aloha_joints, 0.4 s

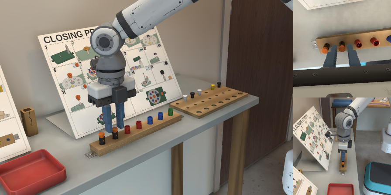R joints -56 42 80 0 58 45, 418 522 49, 0 1 -100, 18 -98 -1, 24. Torso joints 398. Camera -276 777 424, 83 -42 -38, -46 -89 -3
[-0.969, 0.734, 1.388, 0.002, 1.012, 0.789, 0.21, 0.398]

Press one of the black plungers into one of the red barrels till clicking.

[-0.908, 0.643, 1.470, 0.000, 1.018, 0.863, 0.21, 0.398]
